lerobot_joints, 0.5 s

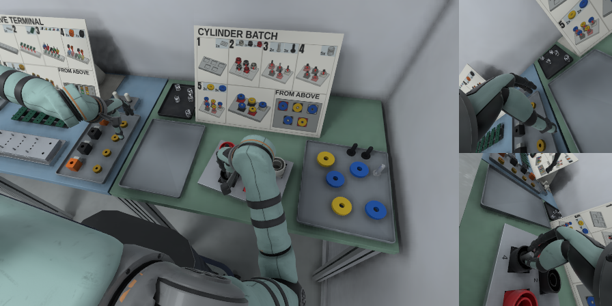R joints 15 22 -11 128 81 -115 22, 377 -140 59, 0 0 -100, 59 81 0, 9, tips 12 28 104, 21 52 106, 5 48 105. L joints 79 66 -81 138 80 -109 144, 403 180 131, 0 -1 -100, -96 -27 0, 76, tips 13 6 104, 17 -83 105, 3 -83 105. Torso joints 283. Base. Camera 74 -296 661, 50 24 -83, 32 -94 -8
{"right_j1.pos": 14.6, "right_j2.pos": 21.9, "right_j3.pos": -11.0, "right_j4.pos": 127.8, "right_j5.pos": 81.1, "right_j6.pos": -115.0, "right_j7.pos": 21.8, "right_grip.pos": 11, "right_thumb_x.pos": 12.5, "right_thumb_y.pos": 27.9, "right_thumb_z.pos": 104.5, "right_index_x.pos": 20.6, "right_index_y.pos": 51.7, "right_index_z.pos": 105.6, "right_middle_x.pos": 5.2, "right_middle_y.pos": 47.6, "right_middle_z.pos": 104.8, "left_j1.pos": 78.8, "left_j2.pos": 66.1, "left_j3.pos": -81.4, "left_j4.pos": 138.4, "left_j5.pos": 79.9, "left_j6.pos": -108.7, "left_j7.pos": 144.4, "left_grip.pos": 94, "left_thumb_x.pos": 12.7, "left_thumb_y.pos": 5.5, "left_thumb_z.pos": 104.2, "left_index_x.pos": 17.4, "left_index_y.pos": -83.2, "left_index_z.pos": 105.3, "left_middle_x.pos": 3.4, "left_middle_y.pos": -83.1, "left_middle_z.pos": 104.9, "t1.pos": 282.9, "forward.pos": 0.0, "left.pos": 0.0, "turn_left.pos": 0.0}

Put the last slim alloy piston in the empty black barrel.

{"right_j1.pos": 17.7, "right_j2.pos": 28.5, "right_j3.pos": -4.5, "right_j4.pos": 129.2, "right_j5.pos": 90.1, "right_j6.pos": -118.1, "right_j7.pos": 28.5, "right_grip.pos": 40, "right_thumb_x.pos": 12.5, "right_thumb_y.pos": 16.9, "right_thumb_z.pos": 104.5, "right_index_x.pos": 19.6, "right_index_y.pos": 61.3, "right_index_z.pos": 105.6, "right_middle_x.pos": 5.2, "right_middle_y.pos": 61.6, "right_middle_z.pos": 104.8, "left_j1.pos": 79.0, "left_j2.pos": 66.1, "left_j3.pos": -81.3, "left_j4.pos": 138.5, "left_j5.pos": 80.2, "left_j6.pos": -108.9, "left_j7.pos": 144.6, "left_grip.pos": 94, "left_thumb_x.pos": 12.8, "left_thumb_y.pos": 5.4, "left_thumb_z.pos": 104.2, "left_index_x.pos": 17.3, "left_index_y.pos": -83.1, "left_index_z.pos": 105.4, "left_middle_x.pos": 3.4, "left_middle_y.pos": -82.6, "left_middle_z.pos": 104.9, "t1.pos": 282.1, "forward.pos": 0.1, "left.pos": 0.0, "turn_left.pos": 0.0}
